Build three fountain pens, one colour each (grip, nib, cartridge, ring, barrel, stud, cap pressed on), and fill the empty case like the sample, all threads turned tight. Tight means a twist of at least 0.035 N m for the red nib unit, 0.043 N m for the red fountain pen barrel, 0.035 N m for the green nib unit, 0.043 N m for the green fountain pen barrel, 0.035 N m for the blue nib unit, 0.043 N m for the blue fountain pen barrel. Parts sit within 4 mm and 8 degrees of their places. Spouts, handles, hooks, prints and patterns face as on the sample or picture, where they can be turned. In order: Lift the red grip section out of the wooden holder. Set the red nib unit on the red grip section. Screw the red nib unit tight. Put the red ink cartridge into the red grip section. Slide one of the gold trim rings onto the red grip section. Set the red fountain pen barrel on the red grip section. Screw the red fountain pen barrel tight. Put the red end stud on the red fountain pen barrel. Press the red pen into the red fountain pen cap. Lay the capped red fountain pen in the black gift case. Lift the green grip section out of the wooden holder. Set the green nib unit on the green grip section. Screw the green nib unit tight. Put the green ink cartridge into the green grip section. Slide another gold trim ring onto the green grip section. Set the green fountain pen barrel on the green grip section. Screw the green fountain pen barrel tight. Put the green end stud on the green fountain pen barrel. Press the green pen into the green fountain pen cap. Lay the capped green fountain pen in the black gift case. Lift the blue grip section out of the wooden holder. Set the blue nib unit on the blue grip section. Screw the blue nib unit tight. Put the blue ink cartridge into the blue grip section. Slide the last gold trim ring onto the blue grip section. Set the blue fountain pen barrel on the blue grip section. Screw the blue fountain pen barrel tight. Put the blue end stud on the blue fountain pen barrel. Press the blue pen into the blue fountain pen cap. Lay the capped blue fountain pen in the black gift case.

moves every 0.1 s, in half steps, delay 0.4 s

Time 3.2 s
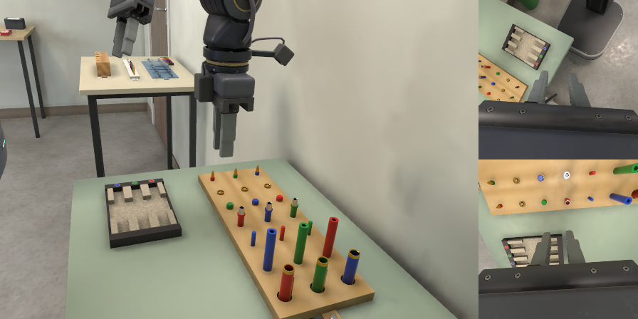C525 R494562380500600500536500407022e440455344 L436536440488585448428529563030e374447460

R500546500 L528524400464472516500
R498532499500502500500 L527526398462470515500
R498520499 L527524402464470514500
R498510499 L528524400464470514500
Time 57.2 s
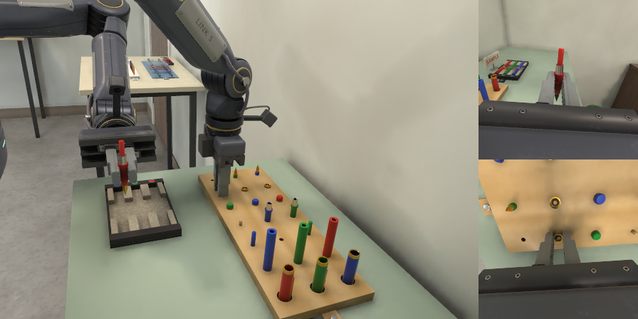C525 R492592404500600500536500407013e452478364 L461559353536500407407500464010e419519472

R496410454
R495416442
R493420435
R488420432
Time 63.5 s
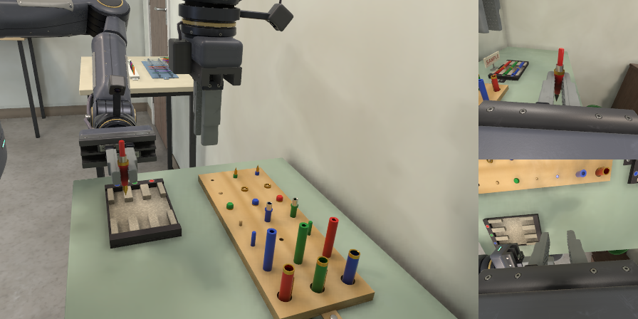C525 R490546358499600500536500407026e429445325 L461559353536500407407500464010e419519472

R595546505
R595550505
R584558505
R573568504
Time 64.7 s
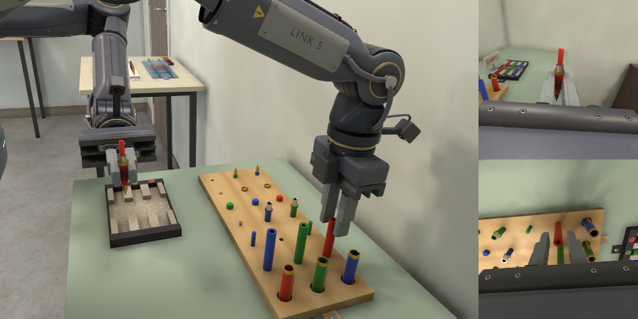C525 R536581360500600500536500407026e466491340 L461559353536500407407500464010e419519472

R498498499500500500474
hold
hold
hold
hold
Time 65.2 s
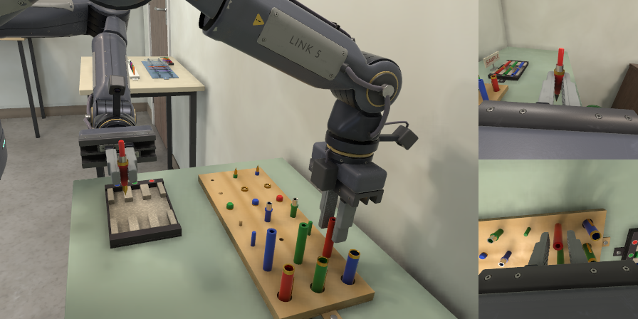C525 R536582360500600500536500407026e467492340 L461559353536500407407500464010e419519472

hold
hold
R497492501
R497480501
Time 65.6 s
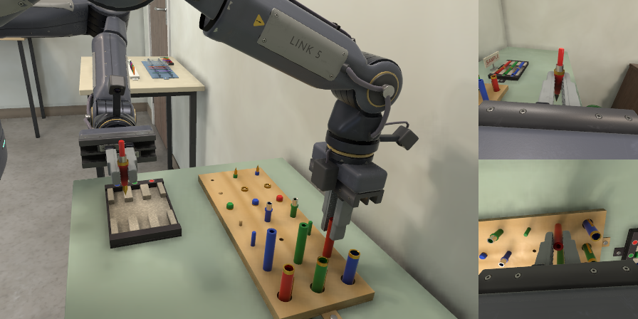C525 R536582360500600500536500407013e467493340 L461559353536500407407500464010e419519472

R497460501
R496440498
R492426498
R487424500
R464426501
R436430500
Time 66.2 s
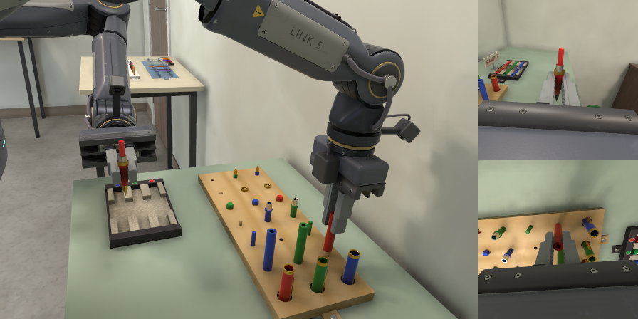C525 R536578361500600500536500407013e466490340 L461559353536500407407500464010e419519472

R415436501
R406446502
R405454499
R403456498
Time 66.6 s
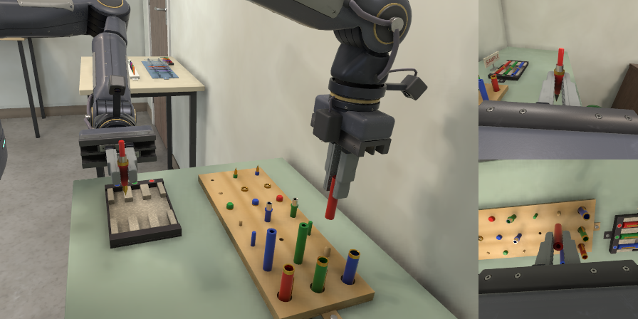C525 R533563360500600500536500407013e461479338 L461559353536500407407500464010e419519472

R402456500
R402454502
R404456501
R402456500
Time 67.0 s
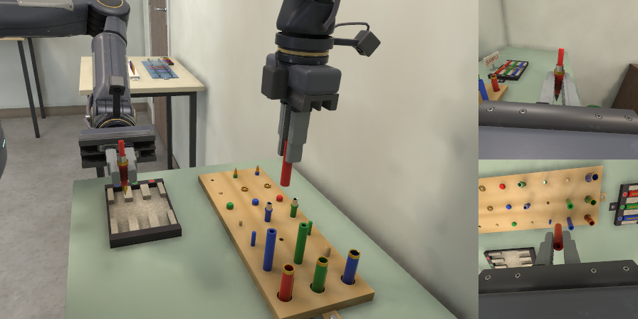C525 R513550361500600500536500407013e447459333 L461559353536500407407500464010e419519472

R402456497
R402458495
R406466493
R415476488
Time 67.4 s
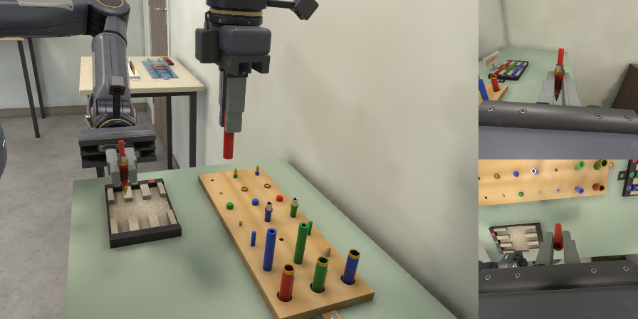C525 R492541361500600500536500407013e431446327 L461559353535500407407500465010e419519472

R432490485
R450506485
R469516490
R487520496
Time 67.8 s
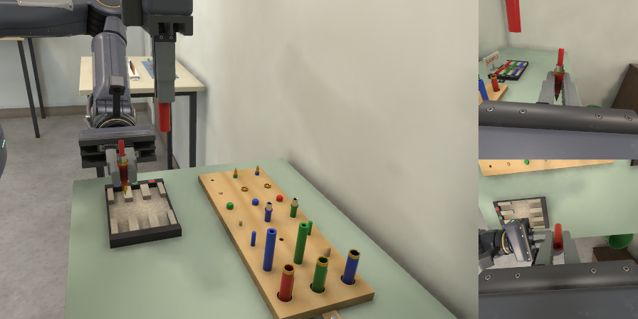C525 R471532360500600500536500407013e415439317 L461559353535500407407500465010e419519472

R494514499
R497506501
hold
hold
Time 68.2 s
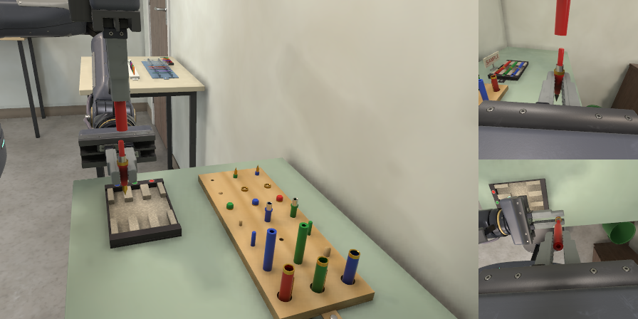C525 R460533357500600500536500407013e408438310 L461559353536500407407500464010e419519472

hold
R498500499
R501502498
R501510498
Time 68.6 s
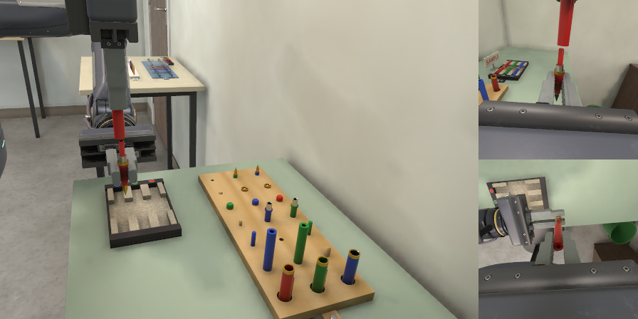C525 R460535357500600500536500407013e409438311 L461559353536500407407500464010e419519472

R498518499
R497526501
R497526501
R498522499
R498514499501508498500
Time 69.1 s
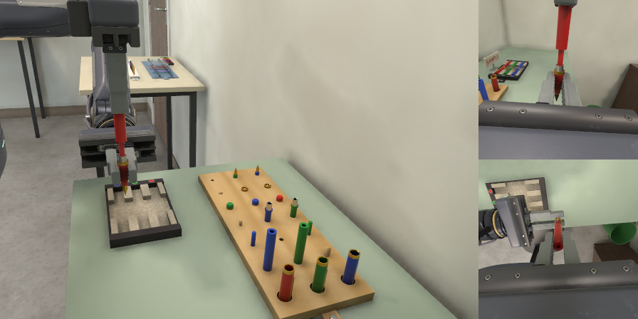C525 R460537357500600500536500407013e409439312 L461559353536500407407500464010e419519472

R497508501501544498500
R497502501498584499500
R497502501498602499500
R498502499500608500500
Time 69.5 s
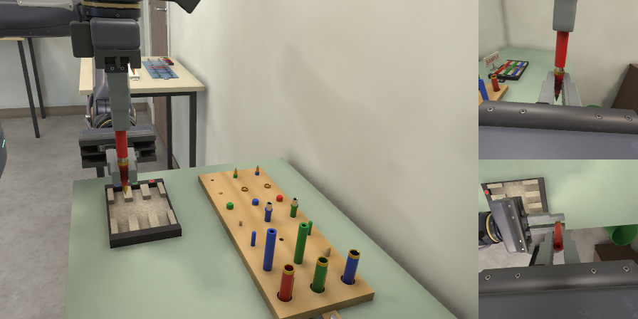C525 R460542357500600500535500406013e412439314 L461559353536500407407500464010e419519472

R498502499501608498500
R497502501499608497500
R497502501498610499500
R497502501500606500500
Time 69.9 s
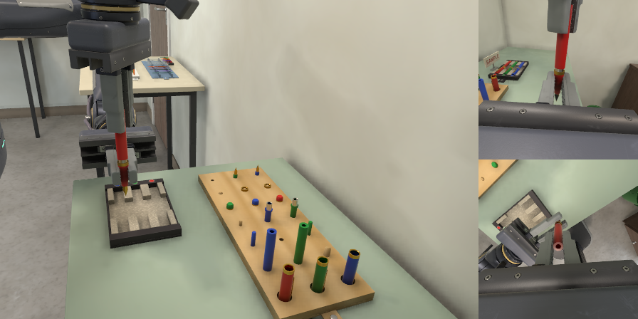C525 R460543357500600500474500403013e412439315 L461559353536500407407500464010e419519472

R498502499501608498500
R498502499501610498500
R497502501500606500500e493498523
R499502502498600499500
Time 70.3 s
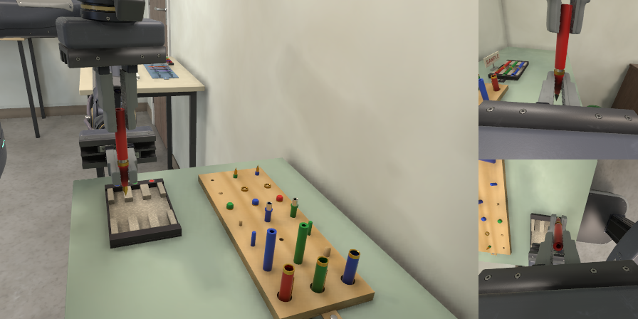C525 R460543357500600500412500452013e411438317 L461559354536500407407500464010e419519472

R499502502498562499500
R500502500501524498500
hold
hold
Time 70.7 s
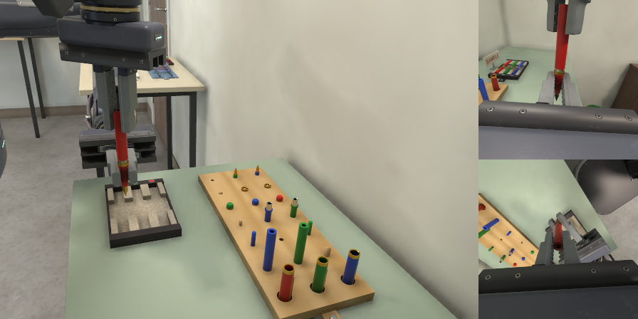C525 R460543357500600500405500530013e409437319 L461559353536501407407500464010e419519472

R497502501498500499510
R499502502498500499506
hold
hold
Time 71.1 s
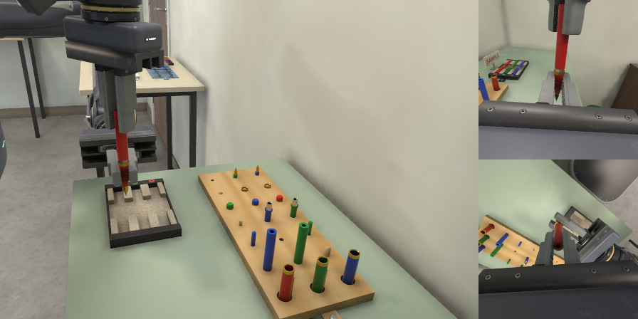C525 R460543357500600500412499548013e408437321 L461559353536501407407500464010e419519472

hold
hold
R498498499501492498500
R498498499501450498500
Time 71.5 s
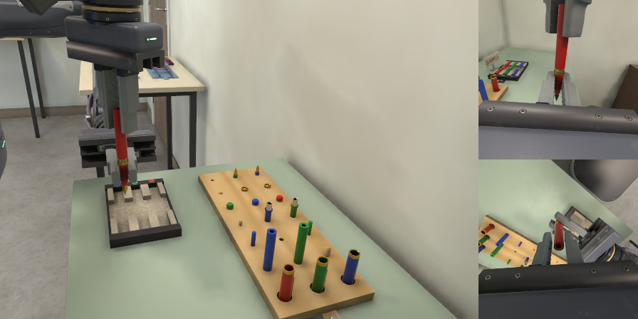C525 R460543357500600500412500548019e408437321 L461559353536500407407500464010e419519472

R496498498500406500500
R496498500500388500500
R497498501500382500500
R498498499500382500500
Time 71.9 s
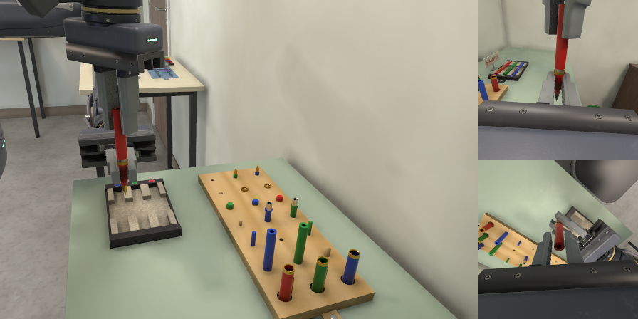C525 R460543357500600500409500540019e408437321 L461559353536500407407500464010e419519472

R498498499500382500500
R498498499500380500500
R497498501500382500500
R497498501500382500500
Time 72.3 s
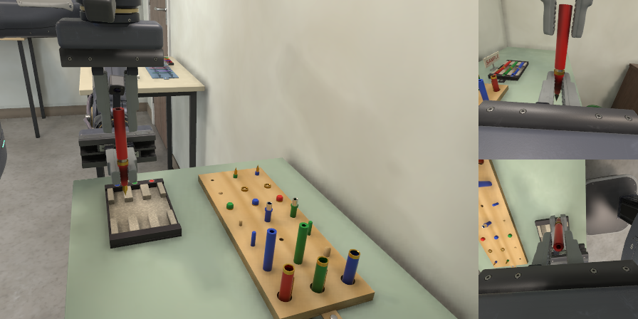C525 R460543357500600500409500459019e410438318 L461559353536500407407500464010e419519472

R498498499500380500500
R498498499500384500500
R497498501498384499500
R497498501498384499500
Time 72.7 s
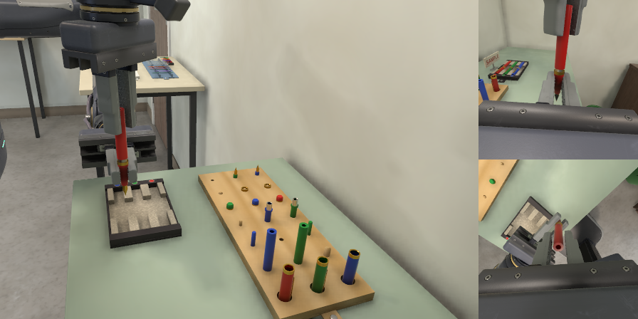C525 R460543357500600500475500403019e411438316 L461559353536500407407500464010e419519472

R498498499500382500500
R498498499500382500500
R498498499500384500500
R498498499500382500500
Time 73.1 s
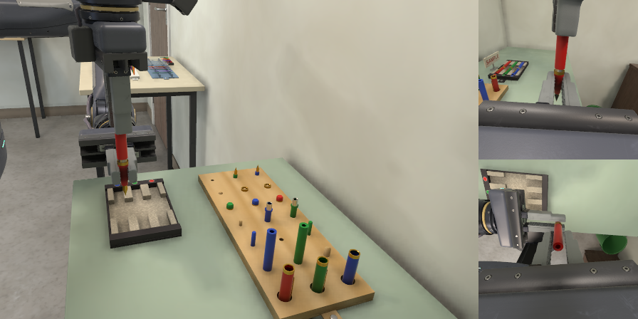C525 R460543357500600500560500420019e412439314 L461559353536500407407500464010e419519472

R498498499500384500500
R497498501500382500500
R497498501500382500500
R497498501500384500500
